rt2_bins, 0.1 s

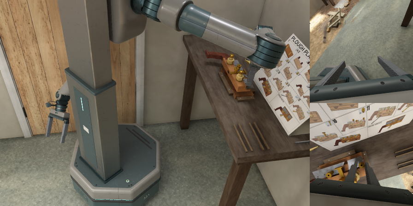R 443 -511 900, 0 0 -100, -89 -47 0, 29. L -256 251 392, -56 -31 -77, -17 95 -26, 128. Base. Camera -753 -1030 1845, 53 51 -67, 71 -70 3

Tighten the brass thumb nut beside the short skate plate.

0 128 128 128 128 128 171 197 128 128 128 128 128 128 0 128 128 128
